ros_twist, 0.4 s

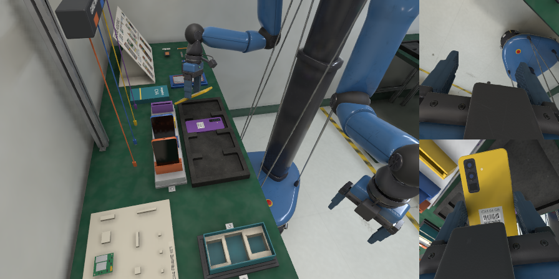R 347 -241 145, 23 23 -95, -82 -48 -32, 76. L 345 460 182, 0 0 -100, 0 -100 0, 94. Base. Camera 778 426 713, -42 -53 -73, -80 60 3

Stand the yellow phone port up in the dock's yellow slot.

right_twist: {linear: {x: 0.127, y: 0.020, z: 0.087}, angular: {x: 0.75, y: 0.26, z: -0.56}}
right_gripper: {position: 0.067}
left_twist: {linear: {x: 0.000, y: 0.000, z: 0.000}, angular: {x: 0.00, y: 0.00, z: 0.00}}
left_gripper: {position: 0.094}
cmd_vel: {linear: {x: 0.000, y: 0.000}, angular: {z: 0.000}}
